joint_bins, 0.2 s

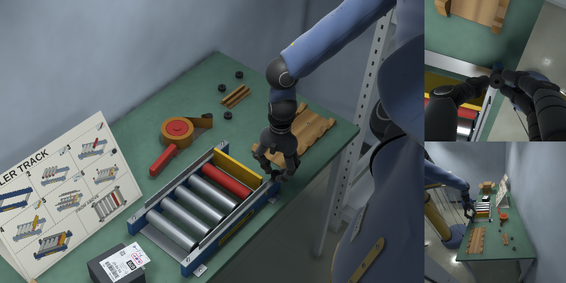R joints 46 97 -89 125 -52 -19 -53, 330 -611 94, 0 0 -100, -96 26 0, 18, tips 0 -21 176, 15 20 178, -15 19 178. Torso joints 891. Base. Camera 281 602 1460, 14 -68 -72, -98 -20 1

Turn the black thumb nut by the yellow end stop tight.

126 129 129 127 129 130 200 5 128 128 128 128 128 128 128 128 128 128 128 128 128
